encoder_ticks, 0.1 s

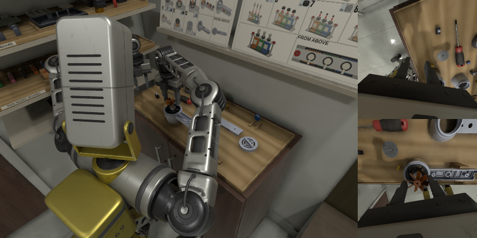R joints 113 -16 -99 51 -64 93 -115, 446 131 141, 0 0 -100, 0 -100 0, 54. L joints 131 53 -120 92 114 -94 79, 452 306 159, 0 0 -100, 71 -70 0, 38. Torso joints 268. Base. Camera -109 -347 683, 58 47 -67, 56 -82 -9
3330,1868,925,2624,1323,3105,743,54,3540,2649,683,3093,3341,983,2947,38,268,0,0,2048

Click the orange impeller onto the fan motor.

3328,1869,924,2627,1322,3102,744,44,3540,2649,683,3093,3341,983,2947,38,268,0,0,2048
